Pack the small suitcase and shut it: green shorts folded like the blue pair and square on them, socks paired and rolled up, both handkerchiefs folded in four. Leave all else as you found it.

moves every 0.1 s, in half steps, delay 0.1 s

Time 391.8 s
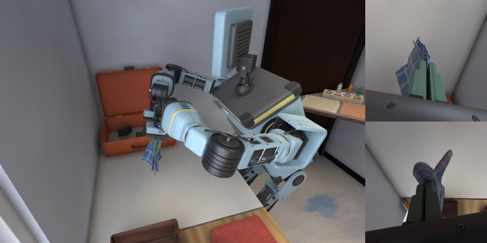C530 R456637443478592466591532526002e481590538 L462638420468595495409468474003e523591359

R418490479498476520500e494508481 L440488483498474520500
R418492479498476520500 L440490483495476518500
R418490479495476518500 L442492482495476516500
R418490477493476519500 L440490483493474517500
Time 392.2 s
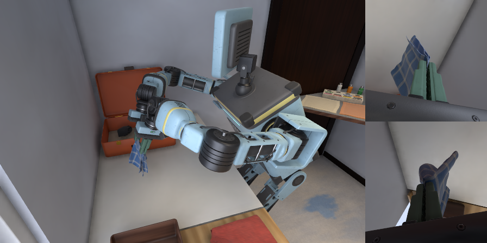C530 R439635438473587459580544541002e479593533 L450635417458590486420456459003e520590364

R418492479493476519500 L441490485491474517500
R418492479493476519500 L442492486491474517500
R420490478493476517500e493518462 L442492488493476517500e483492547
R422492478493478517500e496514459 L443494490492476515500
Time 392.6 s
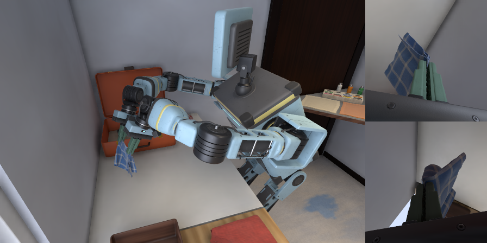C530 R422633433472582450565555552002e477598526 L437634414451583473435445448003e517589373

R436494482494482514500e497516461 L453492491493480512500
R452496487497488511500 L467496493495486510500
R475498493498494507500 L482498495497492505500
R489498499
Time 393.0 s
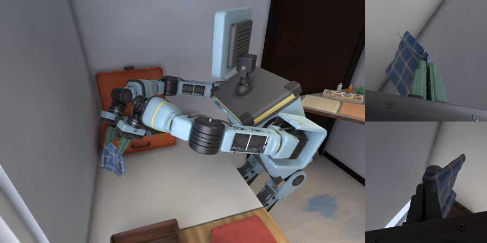C530 R412632430471578444555561557002e477601519 L429633413449579465445439443003e514590380

hold
L502502499498500501500
hold
hold
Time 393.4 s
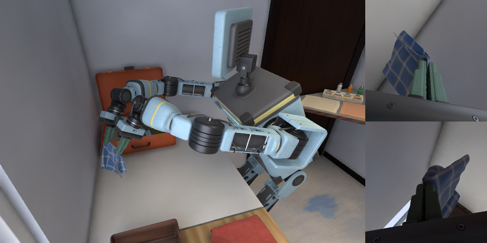C530 R412632430471578444554562557002e477601519 L429633413448578464446438443003e514590380

L499500498
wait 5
B500500499
B500500492
B499501480
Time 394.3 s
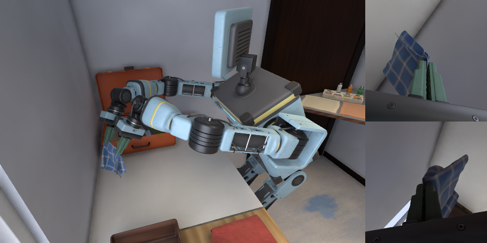C530 R412632430471578444555562557002e477601520 L429632414448578465446438443003e514590381

B499501465
B500501452
B500501441
B500502433
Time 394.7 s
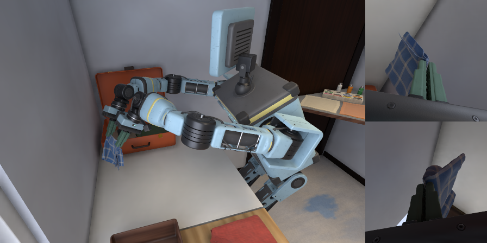C530 R409632451464578448561562550002e486601535 L424632432445578471439438450003e503590392

B499502428
B499502427
B499502429
B500502433
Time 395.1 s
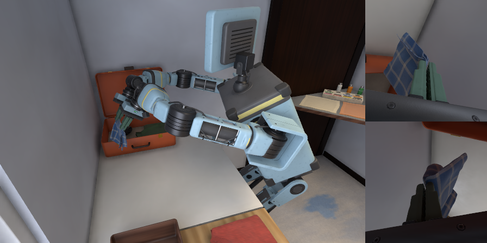C530 R411632490454577457570562536002e504601556 L422632469440578483430438464003e490590413

B500502440
B500501451
B500501464
B500500477
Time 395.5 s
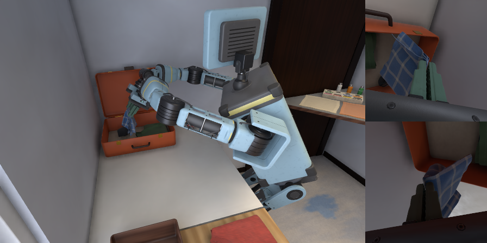C530 R418632520447577465575562523002e519601568 L425632497438578494425438476003e483590428

hold
hold
hold
hold
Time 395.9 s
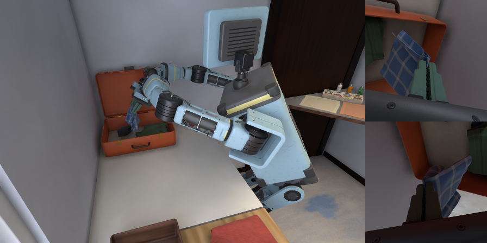C530 R419632525447577466576562521002e520601569 L425632501438578495424438478003e482590430

hold
R500500500500500500500 L500500500500500500500
R500500500 L500500500
hold
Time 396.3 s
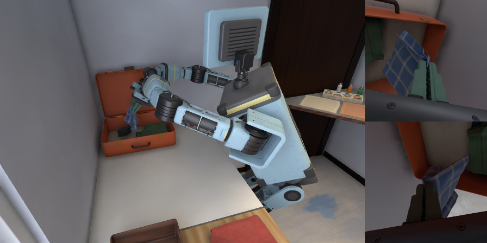C530 R419632524447577466576562522002e520601569 L425632501437578496425438478003e482590430

hold
hold
hold
hold
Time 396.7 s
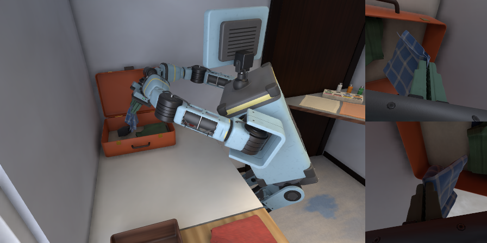C530 R419632524447577466576562522002e520601569 L425632501438578496425438478003e482590430

hold
hold
hold
hold
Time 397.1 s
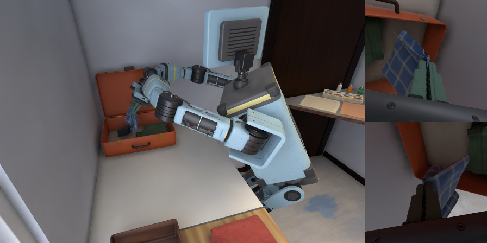C530 R419632524447577466576562522002e520601569 L425632501438578495424438478003e482590430

hold
hold
hold
hold
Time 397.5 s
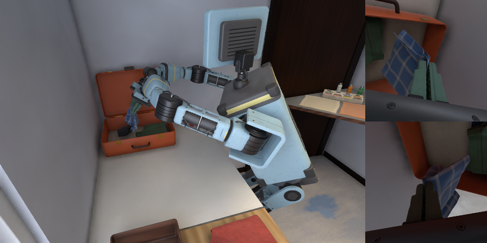C530 R419632524447577466576562522002e520601569 L425632501438578495424438478003e482590430

hold
hold
R498502501 L500502500
R494514502 L496514499
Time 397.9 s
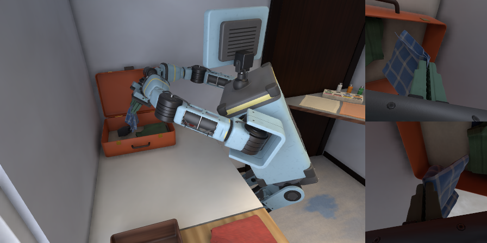C530 R419632524447577466576562522002e520601569 L425632501438578495424438478003e482590430

R490528503500502500500 L489528499
R485542507 L484544501500502500500
R481552508502504499500 L480552502500504500500
R481556508 L482556501
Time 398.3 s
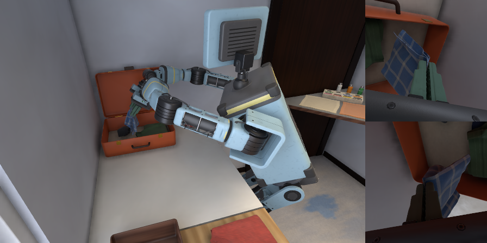C530 R417639525446578467576562521002e519606567 L423640502438578496424438479003e481595431

R483556507501504502500 L484556503498502501500
R488558508 L487558504
R491558511500502500500e497524497 L491558505e501526510
R499554511 L499554504
